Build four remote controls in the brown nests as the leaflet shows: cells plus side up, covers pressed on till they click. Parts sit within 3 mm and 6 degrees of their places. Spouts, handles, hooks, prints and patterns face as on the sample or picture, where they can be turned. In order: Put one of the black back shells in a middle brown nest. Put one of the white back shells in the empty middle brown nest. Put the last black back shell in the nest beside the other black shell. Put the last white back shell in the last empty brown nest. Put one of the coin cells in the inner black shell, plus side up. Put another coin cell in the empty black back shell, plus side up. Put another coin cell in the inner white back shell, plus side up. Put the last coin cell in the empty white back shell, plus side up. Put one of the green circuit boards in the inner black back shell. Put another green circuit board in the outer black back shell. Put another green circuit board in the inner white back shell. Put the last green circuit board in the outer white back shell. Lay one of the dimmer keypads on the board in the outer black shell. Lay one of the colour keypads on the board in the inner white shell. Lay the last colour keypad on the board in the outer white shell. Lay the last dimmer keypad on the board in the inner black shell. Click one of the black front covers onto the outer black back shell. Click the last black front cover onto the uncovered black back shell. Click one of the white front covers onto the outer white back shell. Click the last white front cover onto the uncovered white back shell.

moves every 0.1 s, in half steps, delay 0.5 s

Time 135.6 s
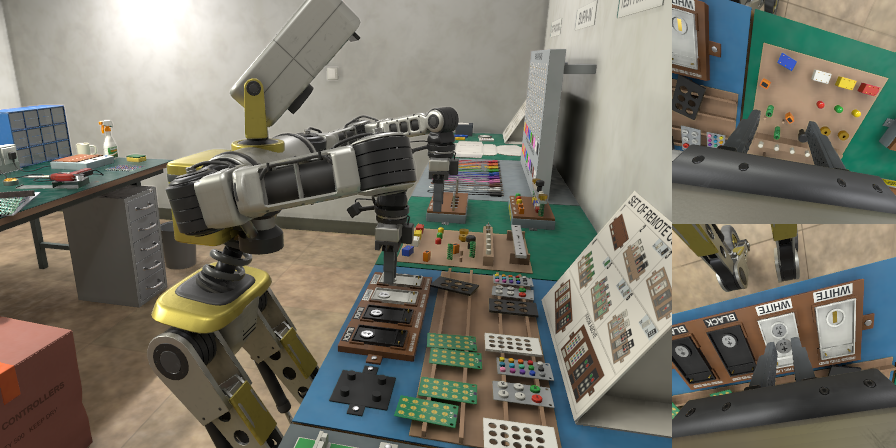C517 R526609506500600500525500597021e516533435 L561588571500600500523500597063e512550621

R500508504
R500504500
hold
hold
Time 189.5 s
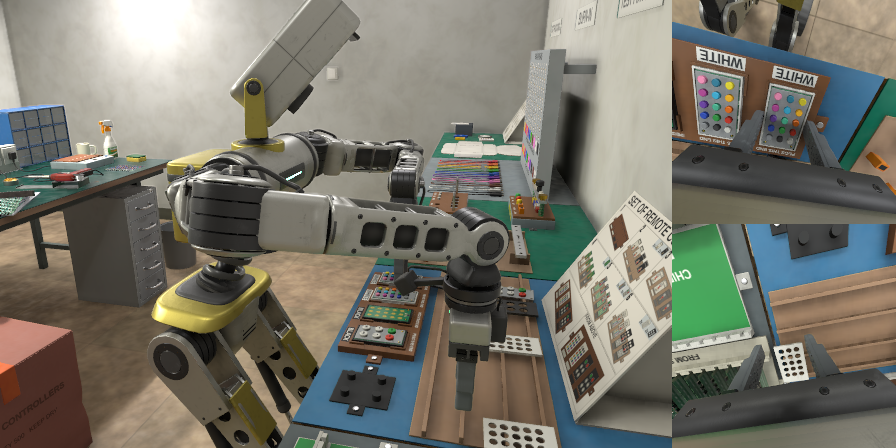C517 R541603398500600500521500598056e472536381 L533616522500600500525500597056e542561594

L587484478e514486478
L595488475500504500500e518484471
L597494474
L599500475498502499500
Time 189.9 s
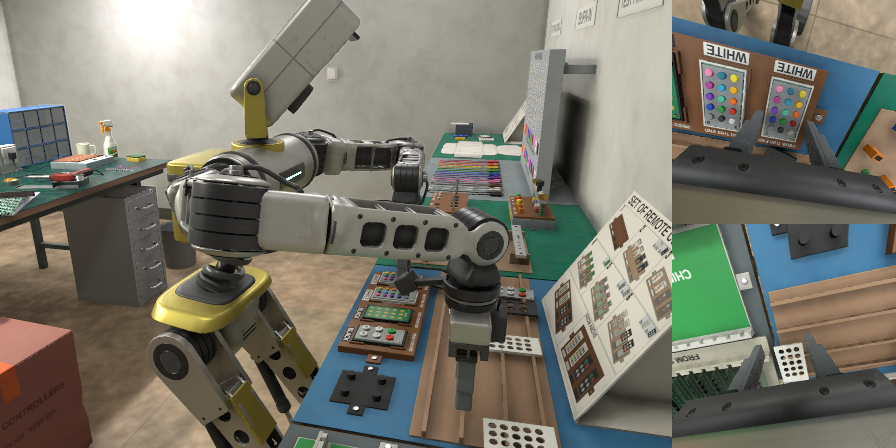C517 R541603398500600500521500598056e472536381 L536612521500600500525500597056e543559593

L601504476499502497500
L602512474501504498500
L600518473
L592520476
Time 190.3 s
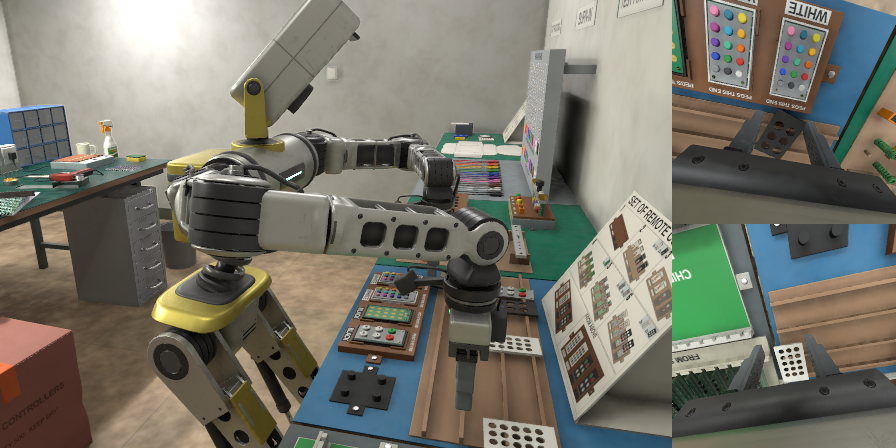C517 R541603398500600500521500598056e472536381 L553609517499600500527500596056e546556588

L577518480499502497500
L550514486
L527508493
hold
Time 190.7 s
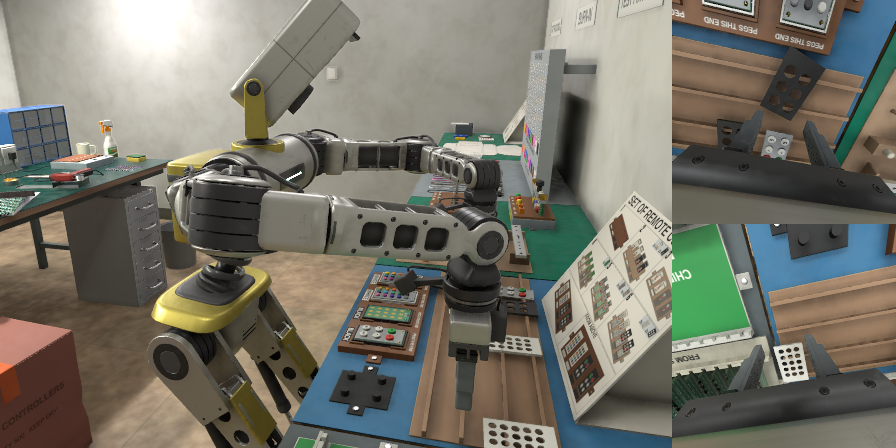C517 R541603398500600500521500598056e472536381 L575610511499600500529500596056e550557579

hold
hold
L500510500
L500518500
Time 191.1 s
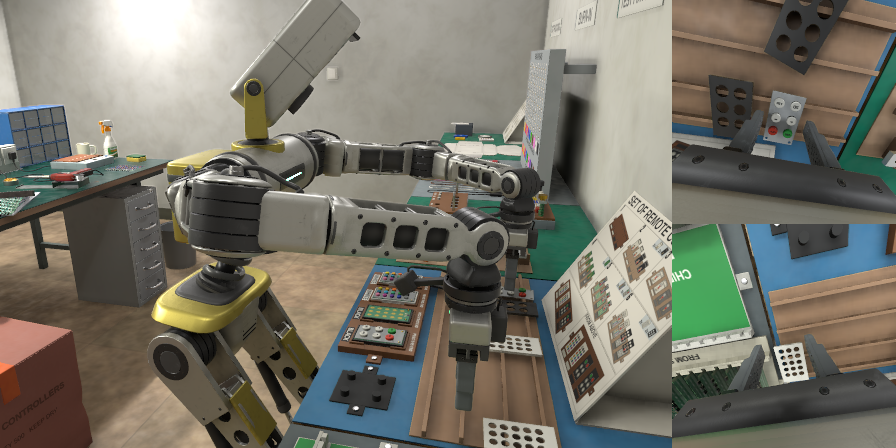C517 R541603398500600500521500598056e472536381 L591613507500600500530500595056e552558568

L500520500e501500498
L500518500
L500514500
L500510500
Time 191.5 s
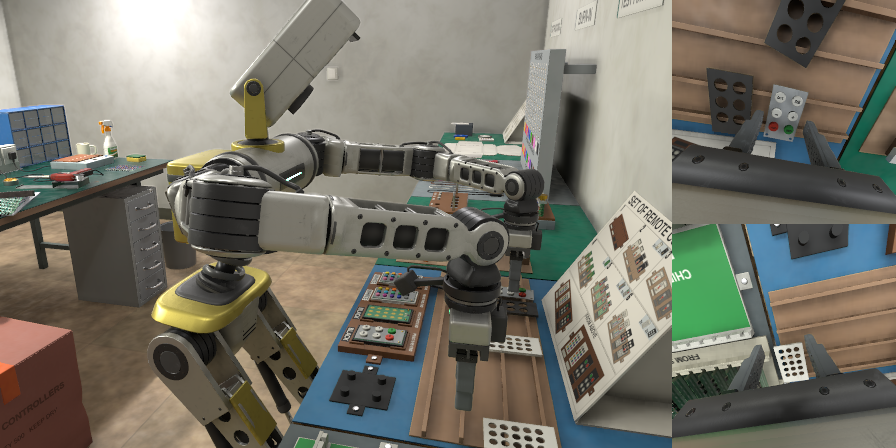C517 R541603398500600500521500598056e472536381 L592613507500600500530500595056e552558567

hold
hold
L500500500500502500490
hold
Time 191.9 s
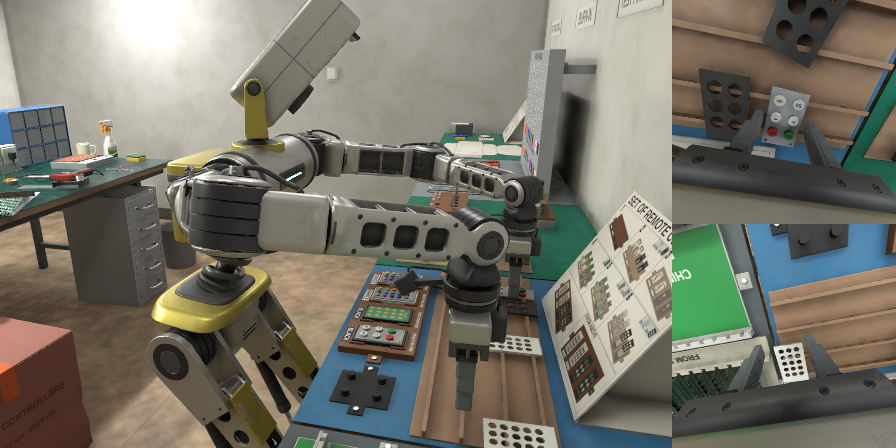C517 R541603398500600500521500598056e472536381 L592617507500600500530500595056e552559567

L500498500
L500490500
L500480500
L498472499
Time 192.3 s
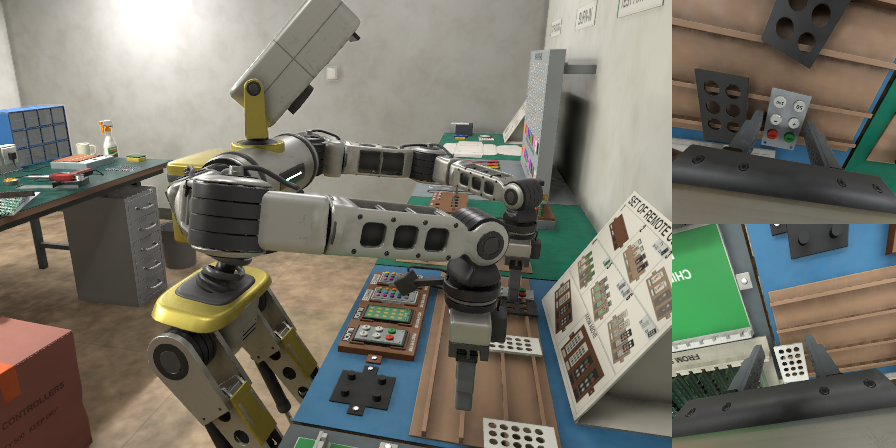C517 R541603398500600500521500598056e472536381 L592618507500600500530500595056e552560567

L491470496
L474472490500498500500
L455476484
L435478475499498502500
